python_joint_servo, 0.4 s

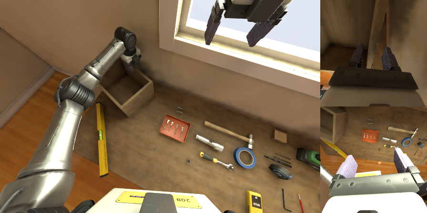R joints 143 29 -122 96 -46 86 -128, 475 -151 536, 0 0 -100, 0 -100 0, 94. L joints 70 21 -62 61 64 -98 83, 670 188 199, 0 0 -100, 76 -64 0, 48. Torso joints 350. Base. Camera 216 3 713, 36 2 -93, 6 -100 0
right.servo_j([2.497, 0.511, -2.131, 1.682, -0.802, 1.505, -2.231])
right.gripper.move(0.094)
left.servo_j([1.229, 0.366, -1.084, 1.059, 1.112, -1.707, 1.452])
left.gripper.move(0.048)
torso.move(0.350)
base.move(0.000, 0.000, 0.000)

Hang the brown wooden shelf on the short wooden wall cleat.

right.servo_j([2.497, 0.512, -2.131, 1.682, -0.801, 1.505, -2.231])
left.servo_j([1.203, 0.363, -1.087, 1.053, 1.097, -1.680, 1.448])
left.gripper.move(0.044)
